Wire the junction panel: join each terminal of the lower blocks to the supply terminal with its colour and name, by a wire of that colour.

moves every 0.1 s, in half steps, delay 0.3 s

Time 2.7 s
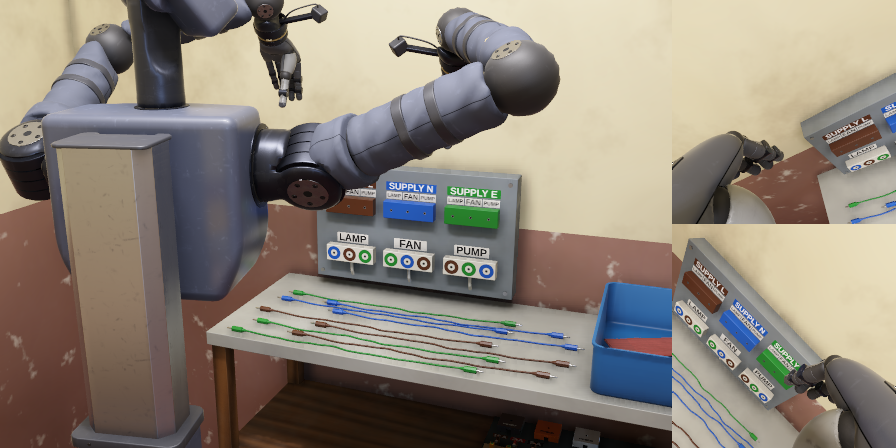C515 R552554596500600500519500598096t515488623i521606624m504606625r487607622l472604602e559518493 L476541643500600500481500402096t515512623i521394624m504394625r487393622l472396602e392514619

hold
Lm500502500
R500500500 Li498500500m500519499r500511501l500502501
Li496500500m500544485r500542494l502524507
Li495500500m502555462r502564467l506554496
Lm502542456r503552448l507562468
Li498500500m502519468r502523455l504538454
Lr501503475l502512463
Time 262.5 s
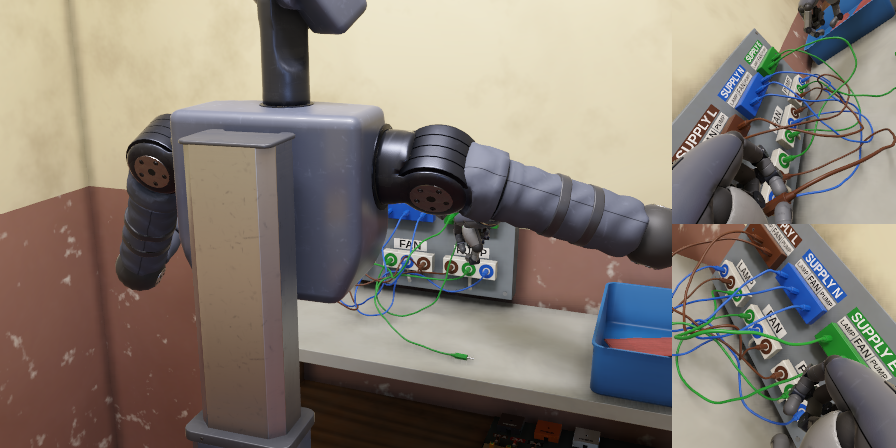C515 R565620610505598521481480596009t518530607i518564608m506544574r490540566l479539559e615578512 L471614658525596509403526498000t517463605i519444607m506455563r490457556l478458551e404616599

R497542476492532501500 L538488511501518494500t503482490
R495546474492532501500 L540492513503518494500
R492554467492532501500 L538498517503518494500
R486562457492532501500 L537502521501516496500
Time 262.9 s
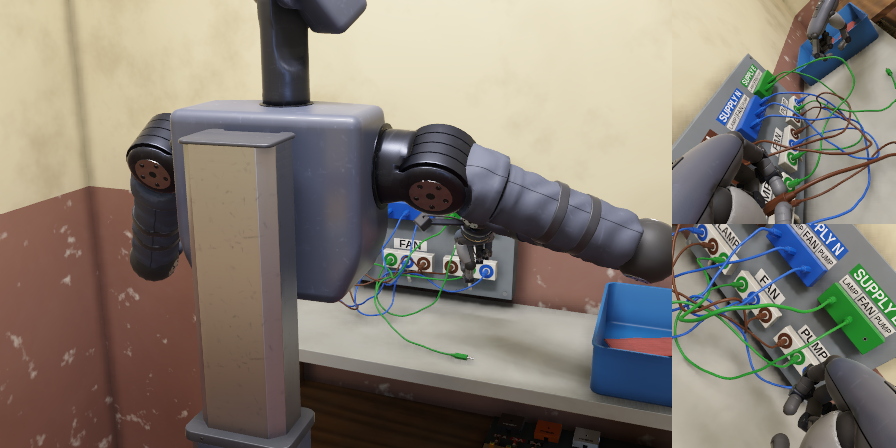C515 R564628604508599513506487599009t518530607i518564608m506544574r490540566l479539559e613584512 L479611660531595506405530512000t517463605i519444607m506455563r490457556l478458551e409613605

R483568450492530501500 L533506524501514496500
R483572444492526501500 L527508525501510496500
R486562453494520499500e480530488 L521510522502508498500
R490546471496514499500 L514508516
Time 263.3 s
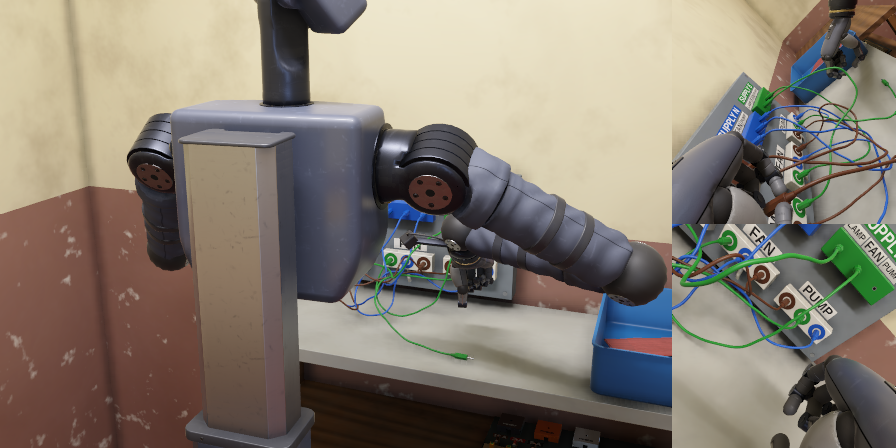C515 R562639596509599505530492595009t518530607i518564608m506544574r490540566l479539559e608593512 L487610663535593503409534525000t517463605i519444607m506455563r490457556l478458551e417610611

R495526489498508500500 L507504509502502500500
hold
R500500498
hold
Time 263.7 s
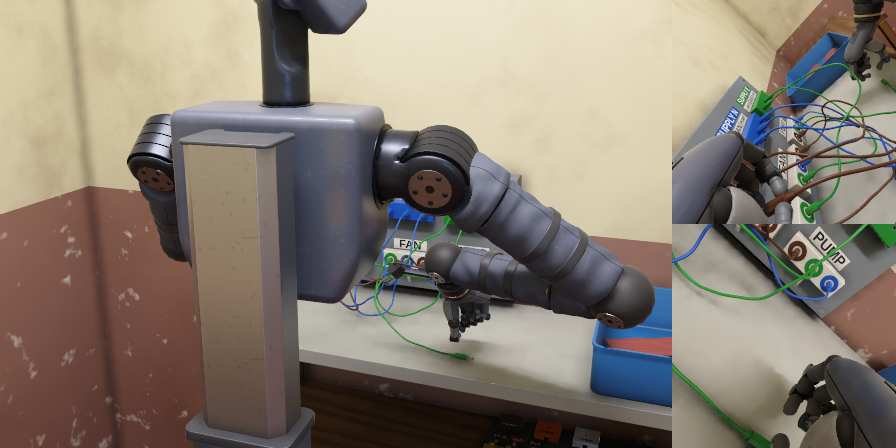C515 R559652587509600500545496589009t518530607i518564608m506544574r490540566l479539559e604600510 L492612668537593502412535531000t517463605i519444607m506455563r490457556l478458551e422608615

hold
hold
R500514502498498500500 L506500513
R501530504498494500500 L511500527
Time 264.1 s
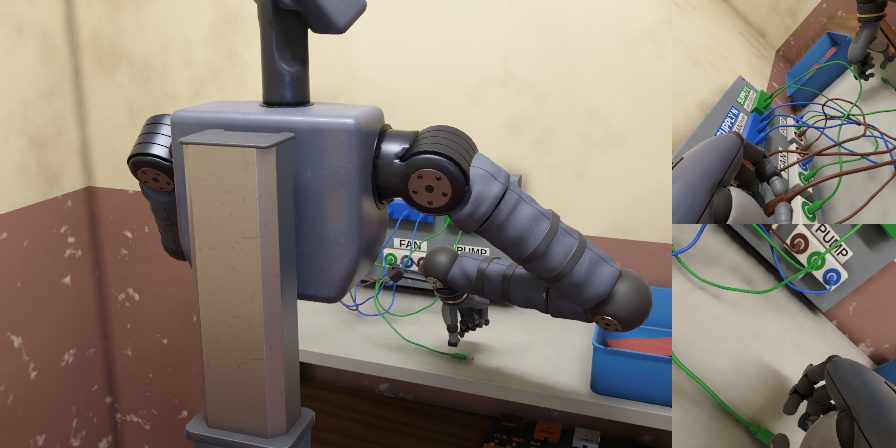C515 R559654586509600499546497589009t518530607i518564608m506544574r490540566l479539559e603601509 L493612668537593502412535531000t517463605i519444607m506455563r490457556l478458551e422607615

R501540504500494500500 L514500532
R500540502500494500500 L512500531t503482491i505521482
R500532500 L509500523500498498500
R500522500 L506500515502498498500
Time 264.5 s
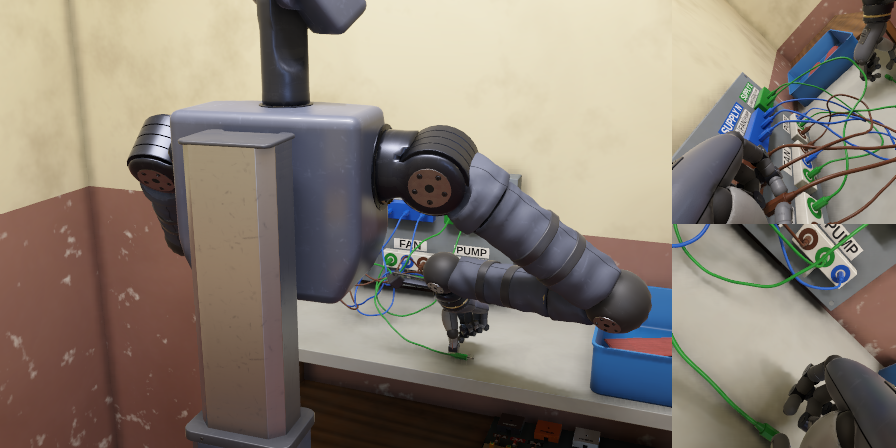C515 R559658586509600498543497590009t518530607i518564608m506544574r490540566l479539559e603601509 L494613672537593502412535531000t517463605i519444607m506455563r490457556l478458551e424606617

R500512500 L503502510
L501500508504498499500
L499496510506498497500
L498490512508496497500
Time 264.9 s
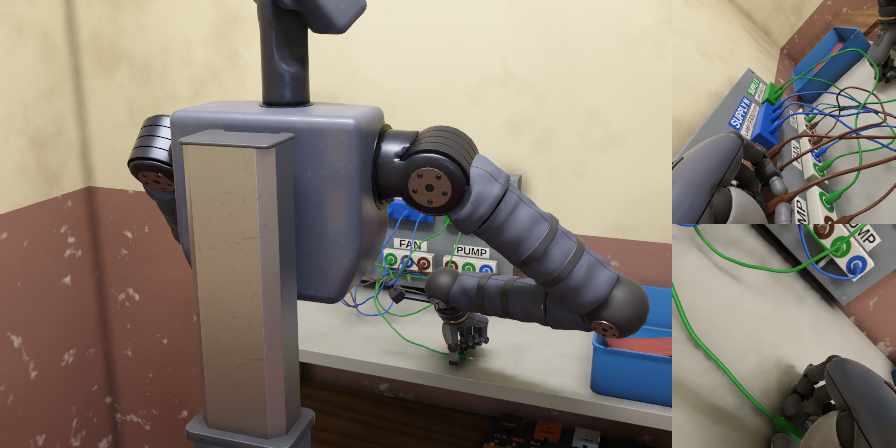C515 R559664586509600499542497591009t518531606i518564607m506544574r490540566l479539559e602603508 L496612676538592503412536531000t518464605i519444607m506455563r490457556l478458551e426602619

R500504500i499499501 L498490514508496497500
L500494512506496497500
L500494512
hold
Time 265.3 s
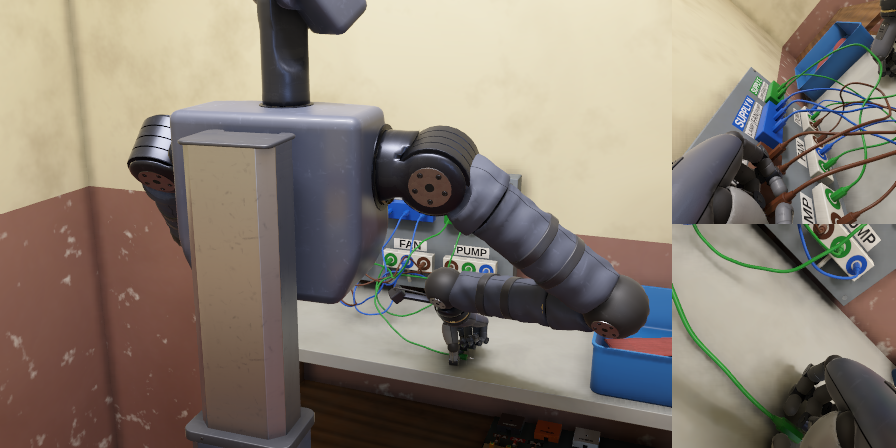C515 R559664586509600499542497591009t517530606i518564607m506544574r490540566l479539559e602603508 L496611677540592507412536531000t518464605i519444607m506455563r490457556l478458551e426603619

hold
hold
hold
hold
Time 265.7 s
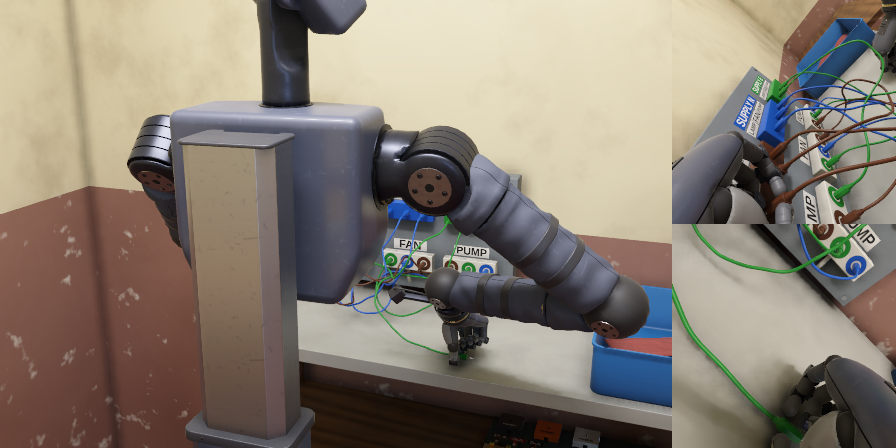C515 R559664586509600499542497591008t518530606i518564608m506544574r490540566l479539559e602603508 L496611678540591509412536531000t518464605i519444607m506455563r490457556l478458551e426603619

Rt500499501
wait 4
Rt500503501i500497501 L499498504t503485493i504518485
Rt500505500i501495500 L498500498t501494498i501508495
Lt500501500i500499500
Ri500495500 L498500498t500502500i500498500
Ri500495500 L497498494502504500500t500503500i500497500
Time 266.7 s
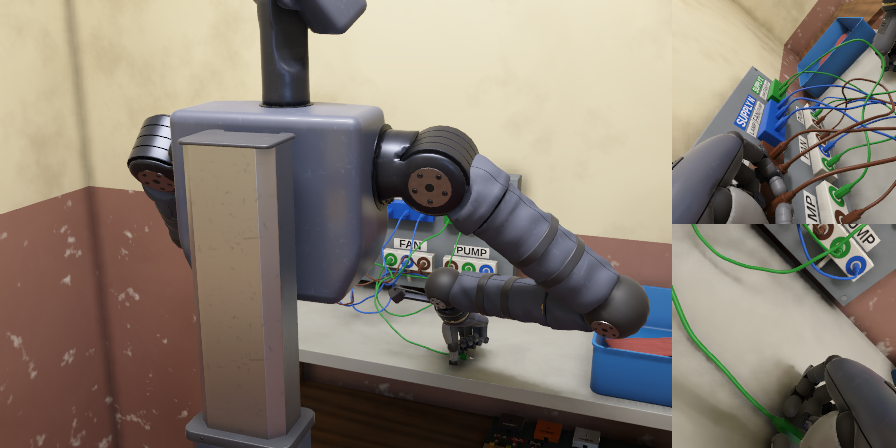C515 R559663587509600499542497591007t517531607i518562608m506544574r490540566l479539559e602603508 L496611678541591510412536531000t518464605i519444608m506455563r490457556l478458551e425604619

Rt501501498i501496498 L495498489504508501500e501504496
Rt502511493i503489493m500500497r500501498l500500498 L492498487504508501500t500502500
Rt503519488i504483488r500500497 L494498487502506500500t500499500
Rt503520487i503482488m500500497r500500497l501500497 L497500490502504500500t500499500i500498500m500501503r500502502l501501502
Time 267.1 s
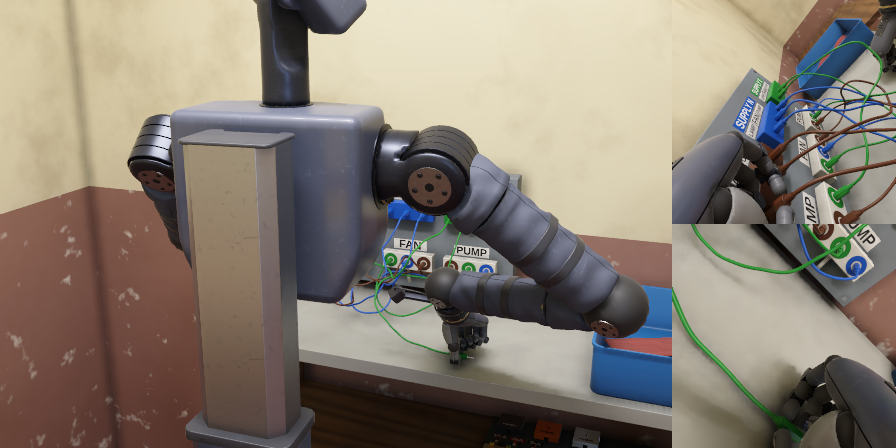C515 R559664587509600499542497591002t517534606i518558608m506544574r490540566l479539559e602603508 L496611677541591510413536533004t517467606i518441608m506455563r490457556l478458551e425604618

Rt503521488i502481488m500500497r500500497 Lt500500501m500500506r500503504l501502503
Rt503520489m500500497r500500497l501501498 Lm500500506r500502507l501502505
Ri504480487m500500497r500500497l500500498 Lm500500506l500501503
Rm500500497r500500497l500500498 Lm500501505r500500504
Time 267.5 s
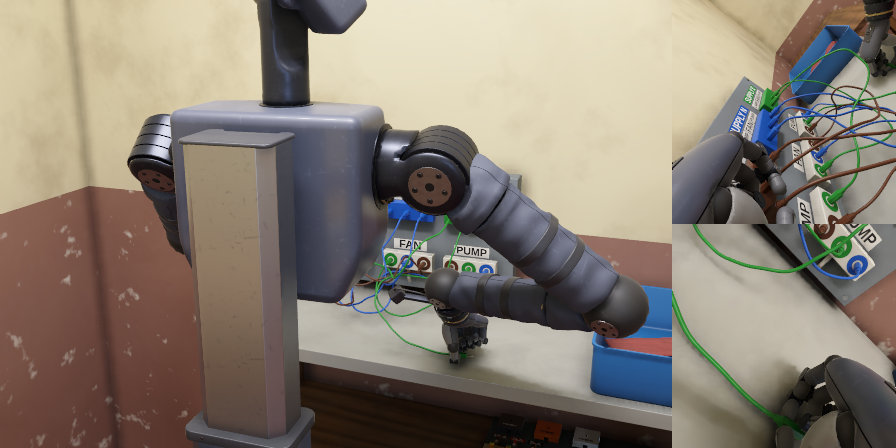C515 R559664587509600499542497591000t518537604i519557606m506544571r490540563l479539557e602603508 L495611674541591511414535537005t517467606i518439608m506456565r490458557l479459552e424605617

Li499500500m500501504r500500502l500500502
Rm500500497r500501497l500501498 Lr500500502
Lr500500502
Rm500500497l500501498 Lm500500501l500500502
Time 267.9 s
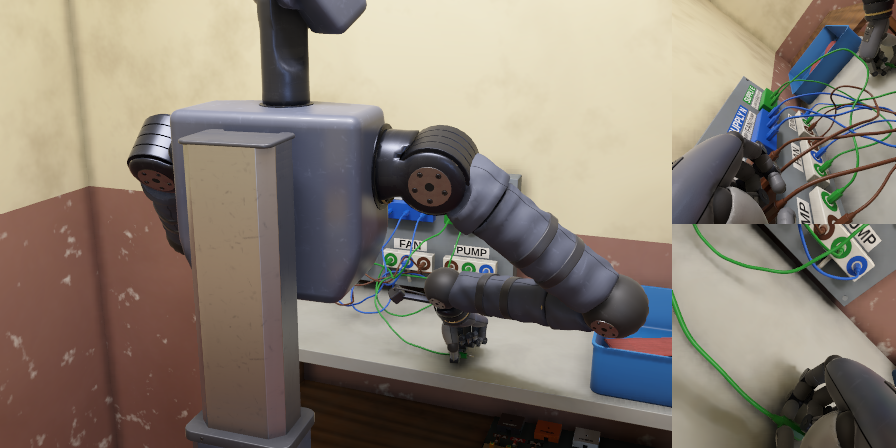C515 R559664587509600499542497591000t517537604i519557607m506544567r490540560l479540554e601603508 L495611674541591511414534537006t517468607i518438608m506456572r490460563l478460556e424605617

Lt500498500i500502500r500500501l500500502
R502492500m500501498r499501499l500501499 Lt500495500i501505500
R502476500
R506456513 Li501505500
R511444527r500502499 Li500505500
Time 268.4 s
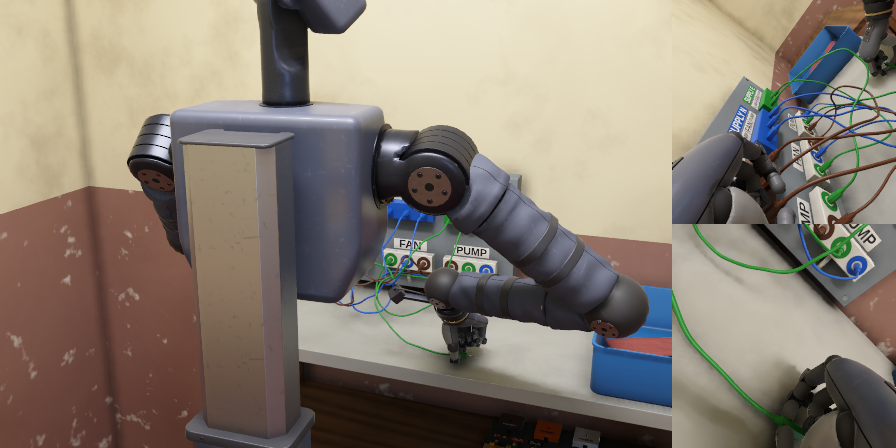C515 R559664587509600499542497591000t517537604i519557607m506544563r490541557l478541552e602603508 L495611674541591511414534537004t517467607i518439608m506457574r490460566l478461559e424605617

R512448531 Li500505500
R509462525 L500500502t500502499i500501499
R506480513e506492515 L501498506t501497497i501505497m500500499r500500499l501500499
R503492506 L501498510t500495497i501506497m500500497r500500498l501500498
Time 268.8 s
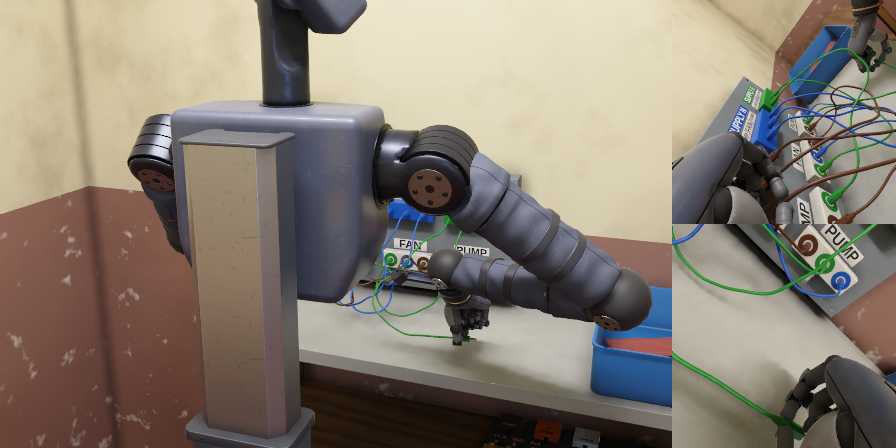C515 R560654590509600499542497591000t517537604i519557607m506545563r490543556l478542551e603601510 L495611674541591511414534537000t517463607i519445608m506457574r490460566l478460559e424605617

L504498512t500494497r500500497
L504498514i501507496m500500497l500500498
Ri504480485 L504498518t500493497r500499498
L507498521i501508496m500500498
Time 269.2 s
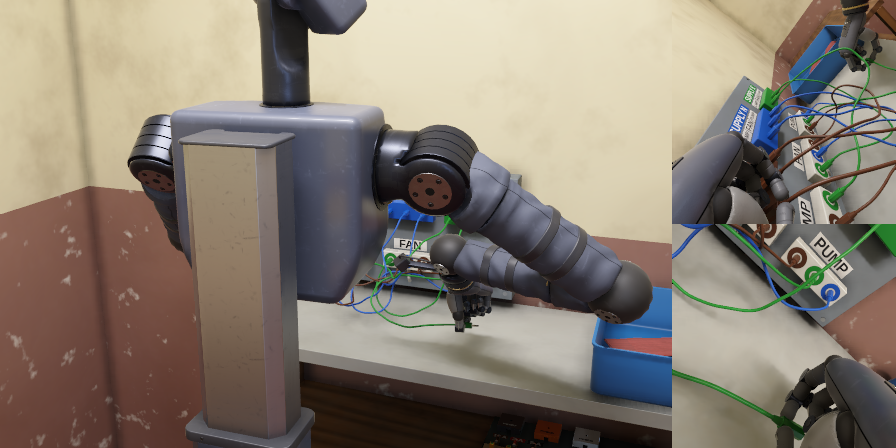C515 R562650593509600499542497591000t517537604i519557607m506545563r490543556l478542551e605599513 L495611675541591510414534537000t518464606i519446608m506457572r490460565l479460558e425604618

L507498521t500492496r500499498l500500499
L504502518t500491496i502509495
L500500514
L497500508t500490495i502510494m500500499
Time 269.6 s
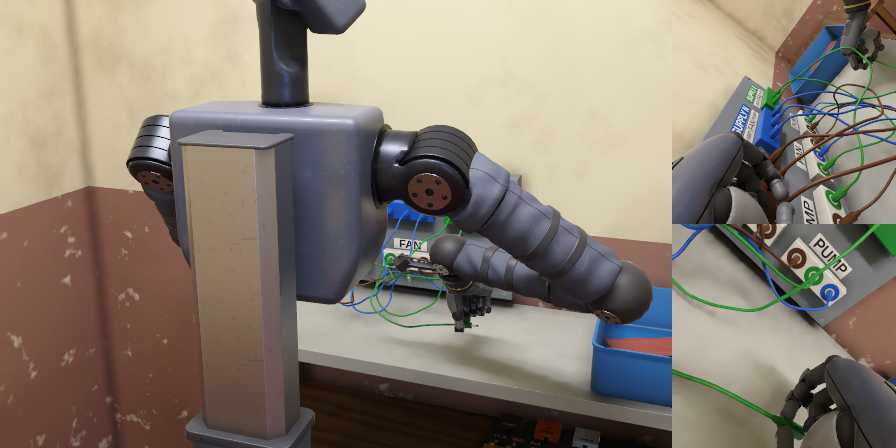C515 R561650592509600499542497591000t517537604i519557607m506545563r490543556l478542551e604599513 L496610676541591510414534538000t518464606i519446608m507456570r490459562l479460556e426603619

L499500504
Lt500489494i501511493r500500499l500499499
hold
L499500506t500488493i502513492m500500499
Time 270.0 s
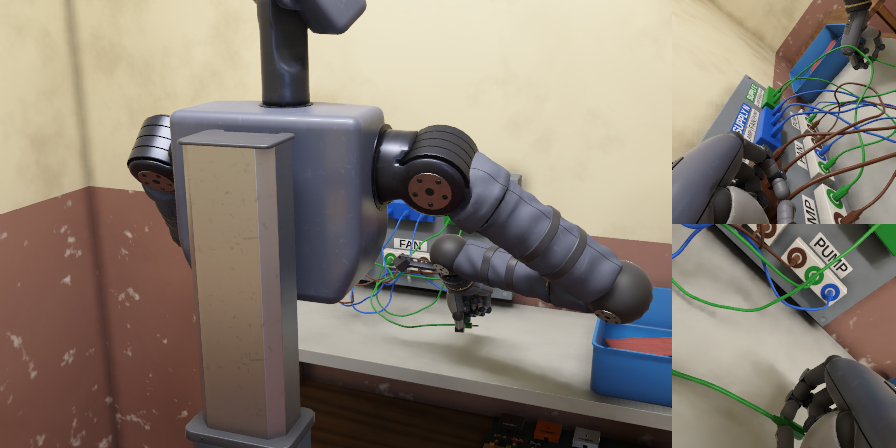C515 R562650593509600499542497591000t517537604i519557607m506545563r490543556l478542551e604599513 L496610677541591510414534537000t519462606i520447608m507456569r490459561l478460556e426603619

hold
Lt501487492i503514491r500500499l501500499
hold
R499502504t504519489i504480484 Lt501486492i503515490m500499499
Lt501485491
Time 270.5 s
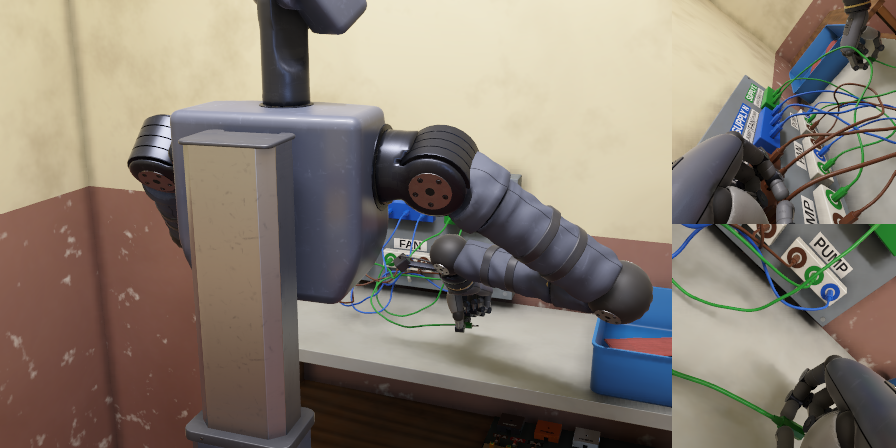C515 R562650593509600499542497591000t517537604i519557607m506545563r490543556l478542551e605599513 L496611676541591510414534537000t519462606i519447608m507456568r490459560l479459554e426603619

Lt501484491i503516489m500500499r500499499
R500500502
Lt501483490i503517488m500500499l500500499
hold
R500498502500498500500 L499500504t501484490
R501488506502490500500 L498500500t500494498i501505495m500500502r500501502l500500502
R501474510504482501500 L499500496t497512502i498485500m500500506r500501505l500500503
R504462512506474501500 Lt497522503i497475501r499500504l500501503
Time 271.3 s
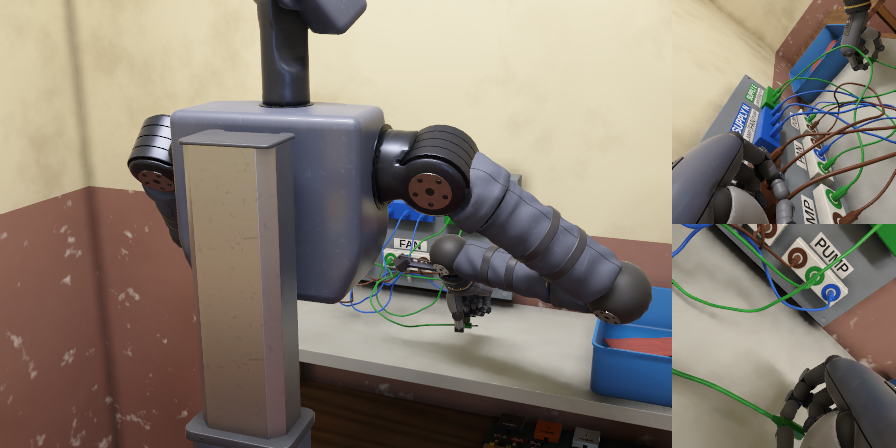C515 R561650593509600499541497591000t517537604i519556607m506545563r490543556l478542551e604599514 L496611676541591510414534537000t519461606i519447608m507456566r490458559l479460553e426603619

R504452514508468501500 L498500498t495524502i496473501m500500506r499500504
R506448515510464503500 L498494498t499516500i498485500r500500502l500500502
R506448517510462503500 L494488499t500506500i499496500r500500502l500500502
R506448517508464503500 L492482497t501501500r500501501
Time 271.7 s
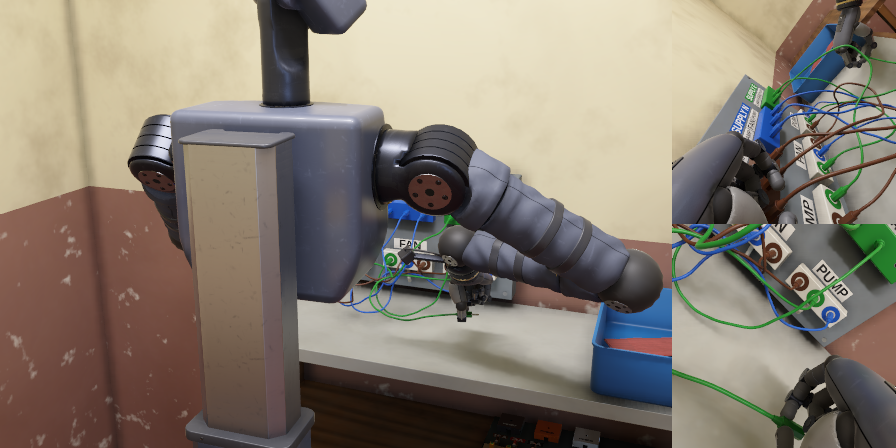C515 R562646595509600502530495595000t517537604i519556607m506545563r490543556l478542551e607595512 L495611676541591511414534537010t517471608i518435609m507456571r490459563l478460556e425604618

R506448515508464503500 L487478494500498500500r500501501l500500502
R504448514508464503500 L481476490500496500500r500501501l501500501
R504450512508464503500 L476478485500492500500
R506452515508464503500 L473482477500488500500l501501501
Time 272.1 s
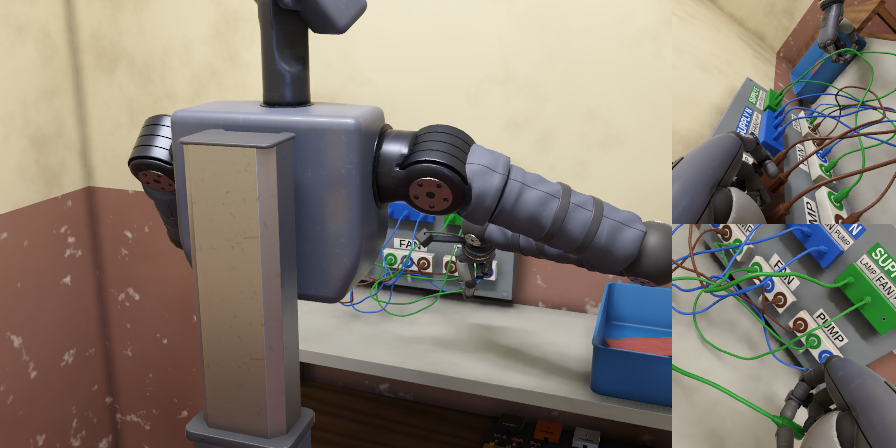C515 R563634599505599511503489599000t517537604i519556607m506545563r490543556l478542551e613583508 L494608676541591511414534537033t515486609i516420609m507456574r490459565l478460558e424603619

R509456521510462503500 L470488474500486500500
R511460527510462503500t505519490i505479484 L471490476498486500500
R516464530508464503500 L471490476498486500500e476520473
R519468536508464503500 L471490476500484500500
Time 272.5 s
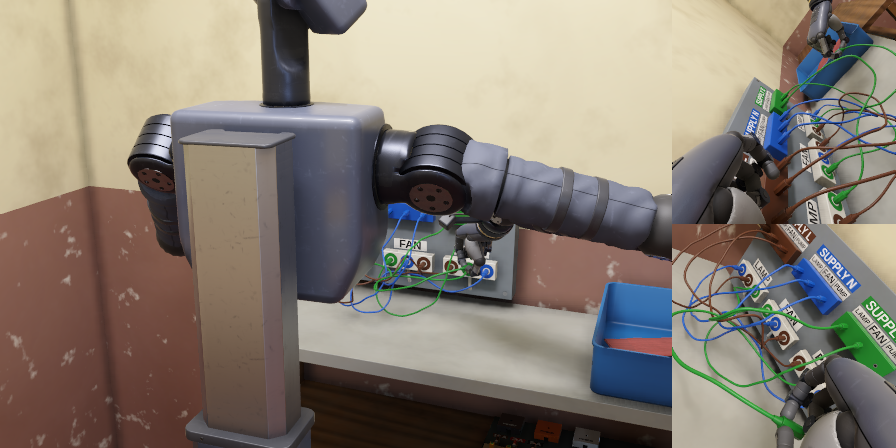C515 R564622603499598519473481595000t517537604i519556607m506545563r490543556l478542551e616572505 L489603672540591514411534531032t516485608i516421609m507456574r490460566l479461559e419605616

R519472540508464501500 L470492474500484500500
R519472542510462501500 L470492474500486500500
R519472542510462503500 L471492476500486500500
R519474542508462503500 L473492479500486500500
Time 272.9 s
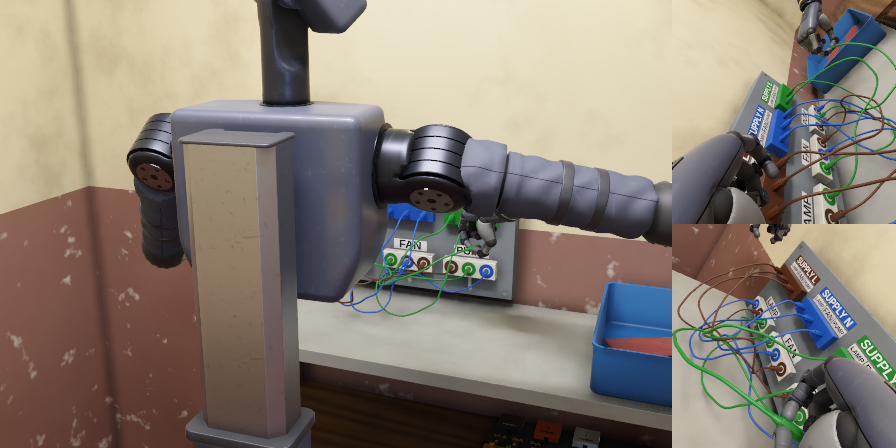C515 R567615609492597524452475584000t519536605i519556607m506545562r490543556l478542551e617567506 L483602667538591517409534521032t516485608i516421609m507456574r490460566l479461560e413610611

R520482546508462503500 L477492481498488500500
R520500560510464501500 L482494484498492500500
R519516566508468501500 L484496488500494500500
R513524557506476501500 L489498491500494500500
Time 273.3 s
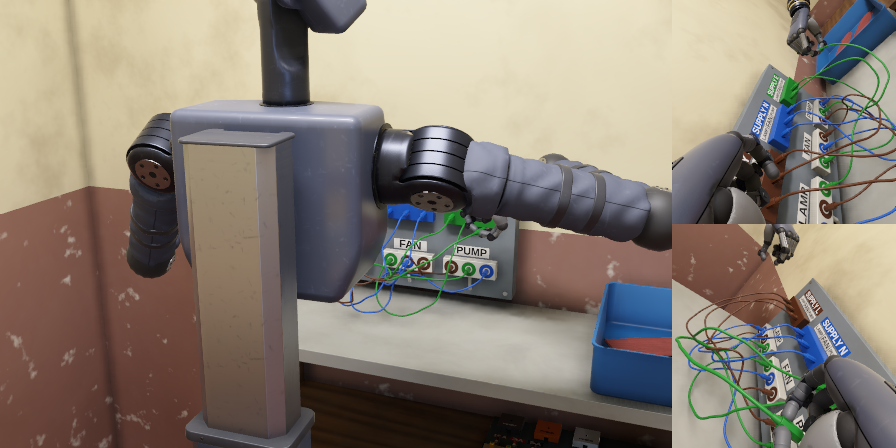C515 R572609620483595527429469564000t519536605i519556607m506545562r490543556l478542551e617571515 L476599662536591522407534510032t516485608i516421609m507456574r490460566l479461560e407613605

R507522541504484499500 L493498495
R505512520 L496498497
L498498496
hold
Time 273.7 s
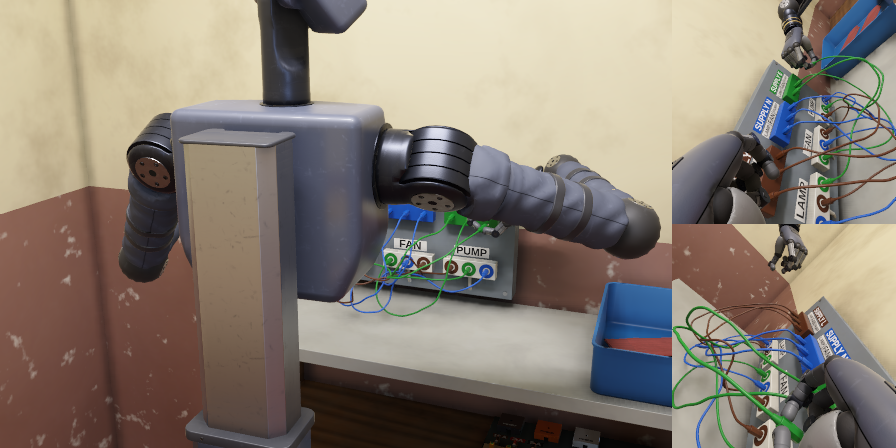C515 R575612631476593528419465547000t519536605i519556607m506545562r490543556l478542551e613580531 L473599660535591523406534506032t516485608i516421609m507456574r490460566l479461560e403614602

hold
hold
hold
hold
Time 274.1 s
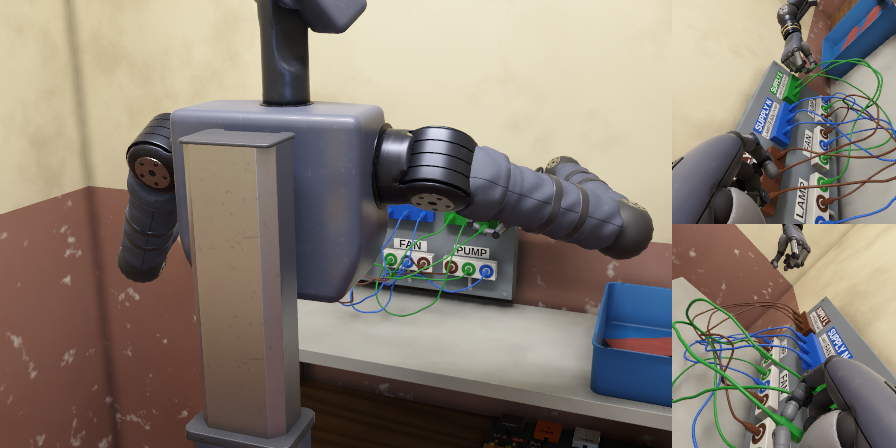C515 R575613634476593528417465544000t520536605i519556607m506545562r490543556l478542551e611581534 L473598659535591524406534505032t516485608i516421609m507456574r490460566l479461560e403614601

R500498498t501520489
hold
hold
hold
hold
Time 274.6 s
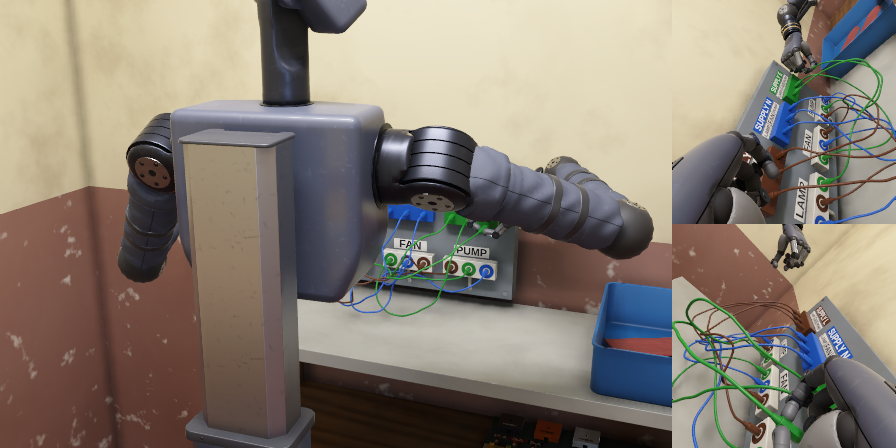C515 R575613634476593528417465544000t519536605i519556607m506545562r490543556l478542551e611581534 L473598659535591523406534505032t516485608i516421609m507456574r490460566l479461560e403614602

hold
R503498510502494500500e498496514
R507498521504490498500
R508498529505488495500
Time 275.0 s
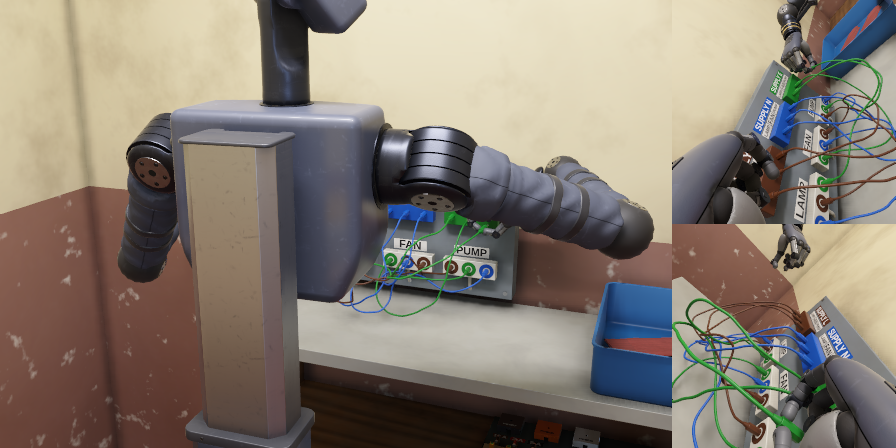C515 R575613633476593528417465544000t519536605i519556607m506545562r490543556l478542551e611581534 L473598659535591523406534505032t516485608i516421609m507456574r490460566l479461560e403614602

R508498531505488495500
R509496527
R508498517502498498500
R505498507504500498500
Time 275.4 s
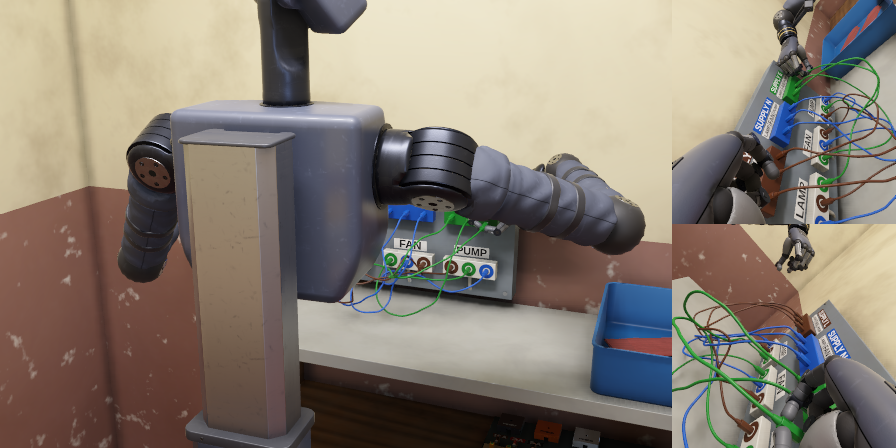C515 R577613638475593529414466537000t519536605i519556607m506545562r490543556l478542551e610581539 L473598659535591523406534505032t516485608i516421609m507456574r490460566l479461560e403614602

R504498503504502499500
R508494503506504499500
R511490505508504497500
R511488509508504497500i505480483
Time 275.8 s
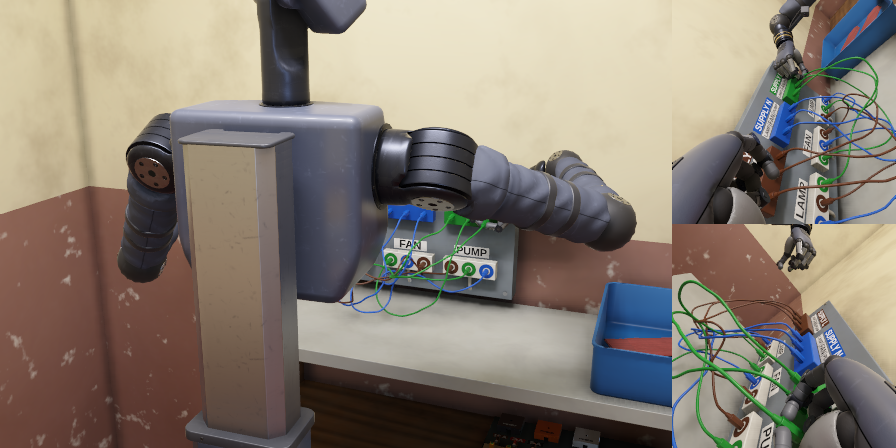C515 R578612641476592531412466534000t519536606i519556607m506545562r490543556l478542551e608581544 L472598659535591523406534505032t516485608i516421609m507456574r490460566l479461560e403614602

R511492511506504497500
hold
hold
hold
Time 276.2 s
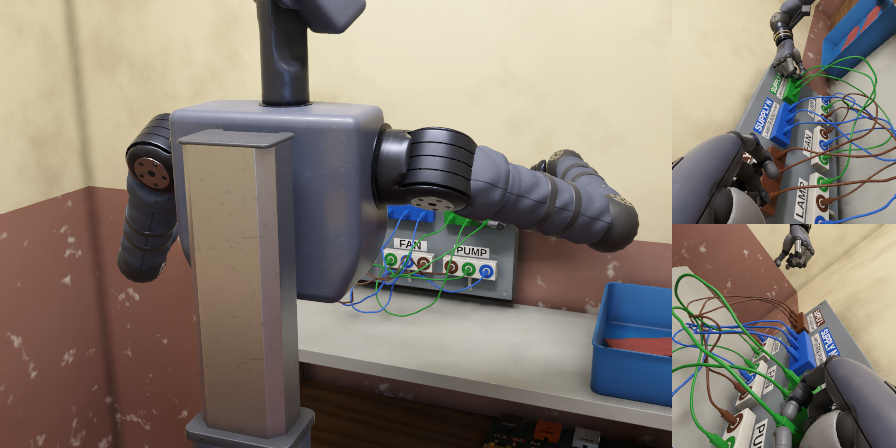C515 R579611642478591535412466534000t519536606i519556607m506545562r490543556l478542551e609581542 L472598659535591523406534505032t516485608i516421609m507456574r490460566l479461560e403614602

hold
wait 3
R502496502t500513493i503485489
R500498498t500503499i501496498
R498500496t500499500i500501500
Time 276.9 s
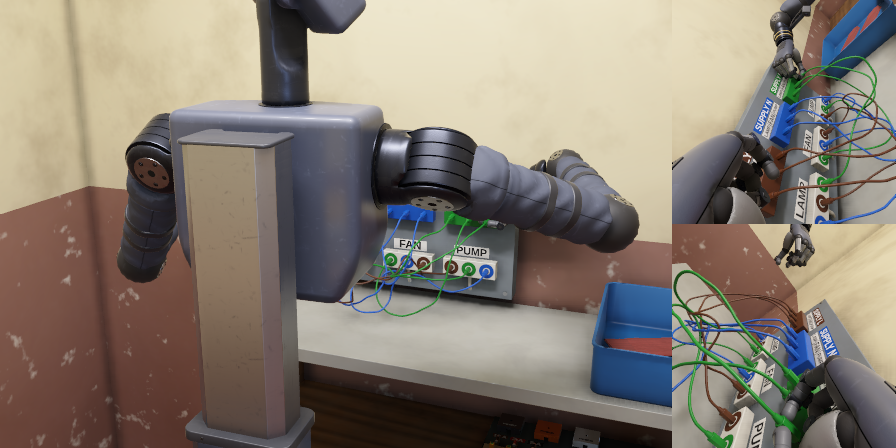C515 R579611642479591536412466535000t519536606i519556608m506545562r490543556l478542551e609581542 L472598659535591524406534505032t516485608i516421609m507456574r490460566l479461560e403614602

R498500496t500498500i499502500
R496498486500502500500t500497501i499503500
R493498477500504502500
R495498480500504502500t500498499
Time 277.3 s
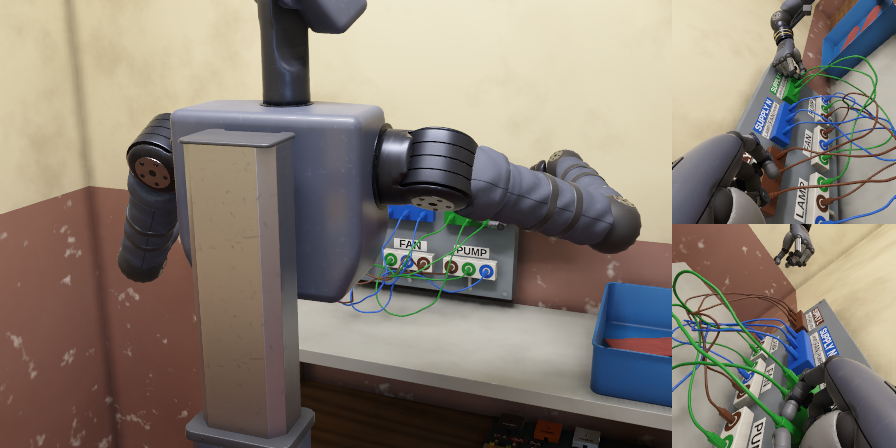C515 R579611642479591536413466535002t518535606i519557608m506545562r490543556l478542551e609581541 L473598659535591523406534505032t516485608i516421609m507456574r490460566l479461560e403614602

Rt500500499i500502500m500499503r500498502l500500501
Ri500502500m500499506r500497504l501497503
R498502500500500500500r500498507l501498505
Rm500500506l500499503
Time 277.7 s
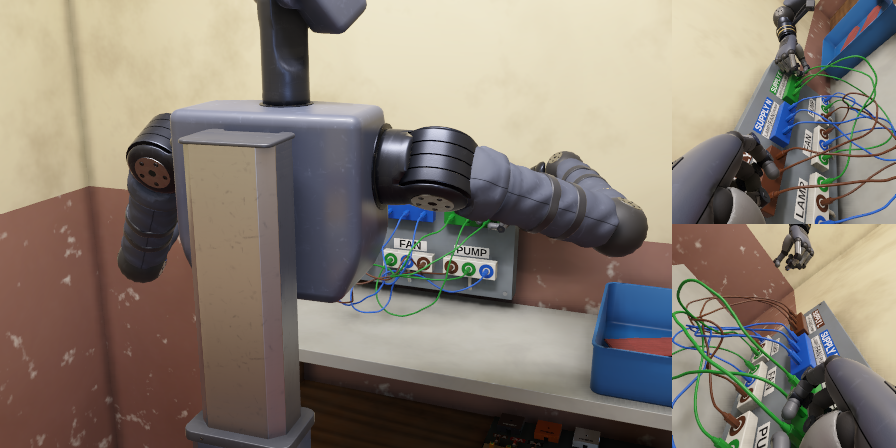C515 R578611639479591537414466537006t518532607i518560608m506545562r490543556l478542551e611581537 L473599659535591523406534505032t516485608i516421609m507456574r490460566l479461560e403614602

Rt499500500m500500506r500500503l500500502
Rm500500502r500500502l500500502
Rm500500502r500500502
Rt500505501i501495500m500500502r500500503l501500503
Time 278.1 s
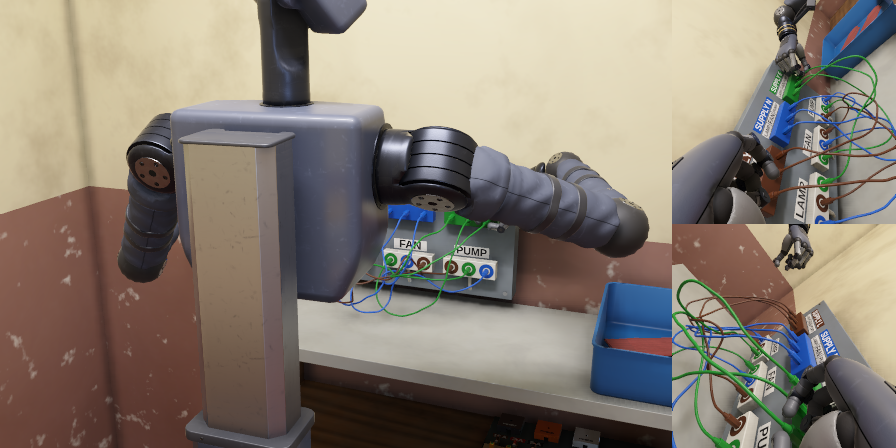C515 R578611639479591537414465537006t518532606i518562608m506544568r490540561l479539555e611581537 L473599659535591523406534505032t516485608i516421609m507456574r490460566l479461560e403614602

Ri500495500
R500500500t500504500i500495500
Ri500495500
Ri501495500
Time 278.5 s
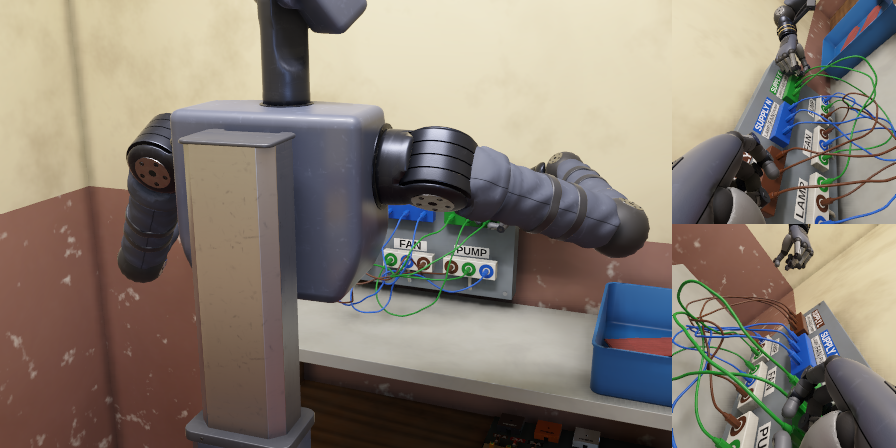C515 R578611638479591537414465537005t517533606i518561608m506543573r490541565l478539558e611581537 L473598659535591523406534505032t516485608i516421609m507456574r490460566l479461560e403614602

Rt500497500i501494499
Rt501502498i501495497r500500499
Rt502513492i503486490m500500497r500500497l500500498
Rt502518490i503485489
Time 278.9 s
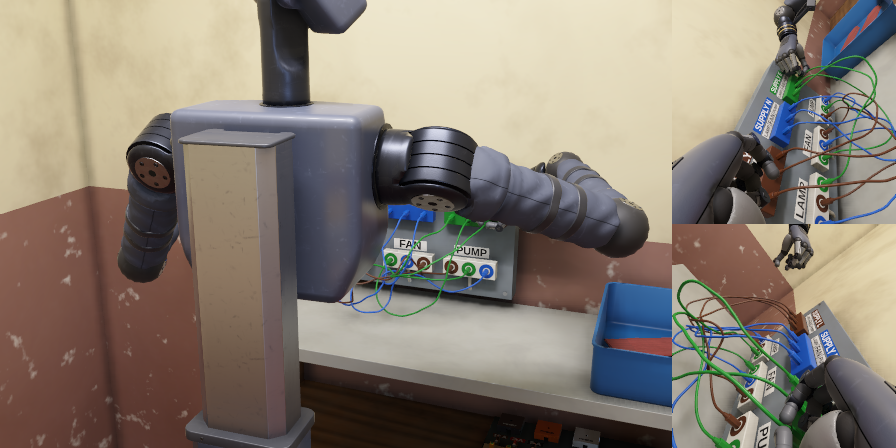C515 R578611639479591537414465537000t517537606i519554609m506543574r490541566l479539559e611581537 L473598659535591523406534505032t516485608i516421609m507456574r490460566l479461560e403614602

Ri503484489m500500497r500500497l501500497
Rt502517490m500500497r500500497
Rt502518490i503483488m500500497l501501498
R500498500t502518489i503483487m500500497r500500497l500500498
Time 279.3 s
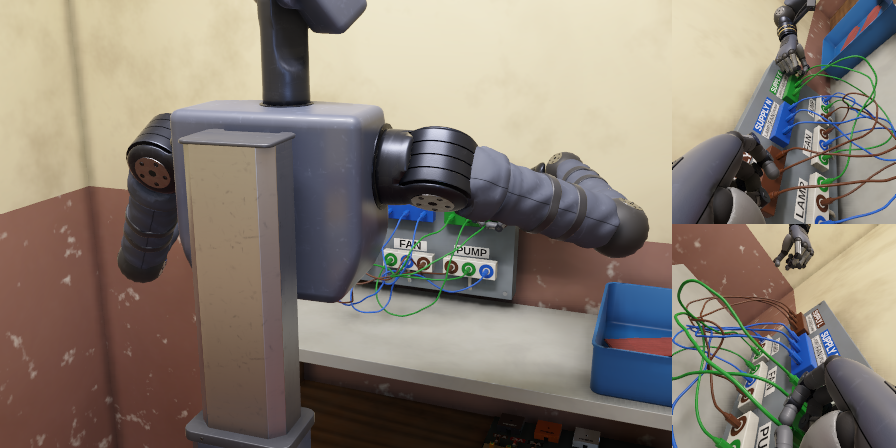C515 R578611639479591537414465537000t518538605i519552608m506543571r490540563l479539557e611582537 L473598659535591523406534505032t516485608i516421609m507456574r490460566l479461560e403614602

Rt503519488i504482486m500500497l500500498 L500500500
R502498504m500500497r500500497l500500498
R505498507t502520487i504481485m500500497l500501498
R506496513t503521486i505480484m500500497r500501498l500501498
R508496517t503523484i505478482m500501498r500501498
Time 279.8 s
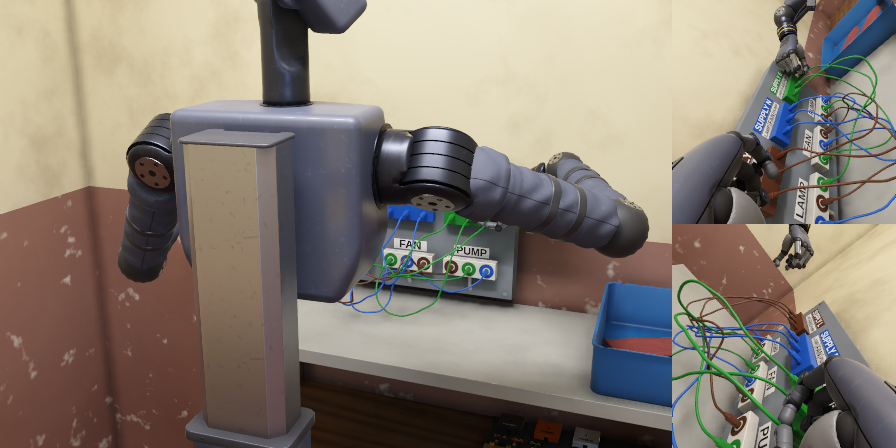C515 R578611638479591537414465537000t518538606i519552608m506544567r490540560l479540554e611581537 L473598659535591523406534505032t516485608i516421609m507456574r490460566l479461560e403614602

R510498519l500501499
R513498521m500501499r499501499l500501499
R510498519
R510498517
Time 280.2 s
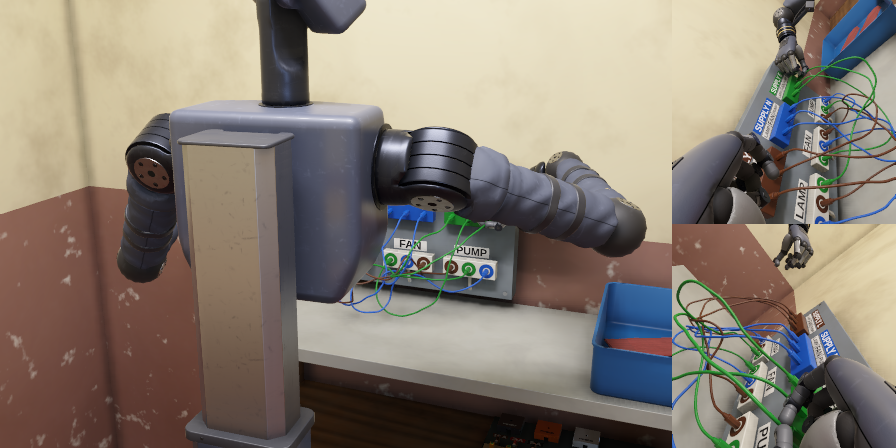C515 R578611639479591536414465537000t518538606i519552608m506544564r490541557l479541552e610582538 L472598658535591524406534506032t516485608i516421609m507456574r490460566l479461560e403614602

R508498515r500502499
R507498509
R507498507
hold
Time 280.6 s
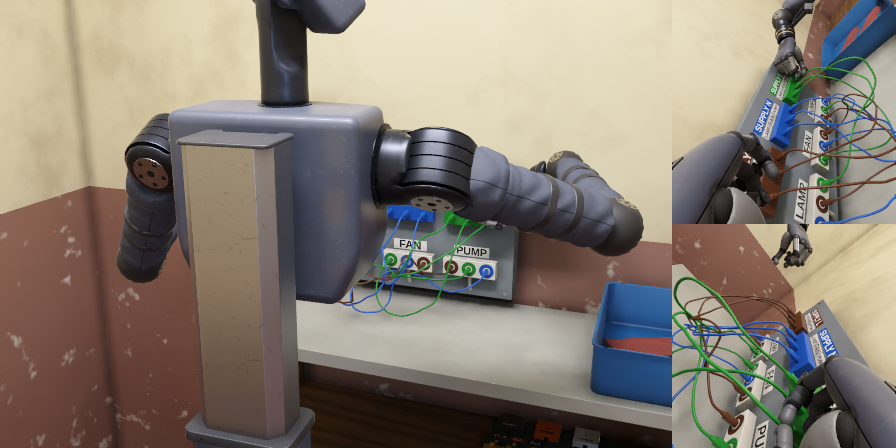C515 R578611640479591536414465537000t518538606i519552608m506545563r490542556l478542551e610582540 L472598658535591524406534506032t516485608i516421609m507456574r490460566l479461560e403614602

hold
R502500504i505479482e504492498
R498500498t502517489i503485488m500500502r500499502l500499501
Rt500504498i500499496m500499506r500499504l500499503
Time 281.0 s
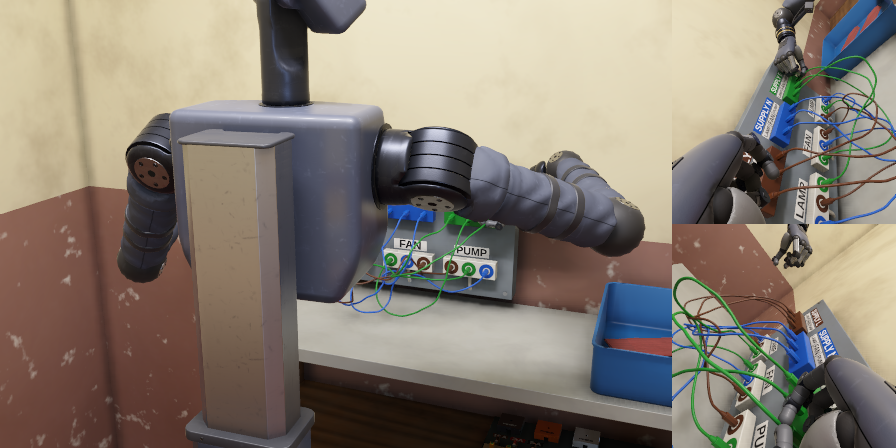C515 R578611640479591536414465537000t518538606i519552608m506545563r490543556l478542551e610582539 L472598659535591524406534505032t516485608i516421609m507456574r490460566l479461560e403614602

Rt500494500i499510499m500499510r500496507l501497506
R499500496t500492501i499511500m500499509r500498508l501498507
R497500492t500491502i499510501
R499500492t500496501i499504501
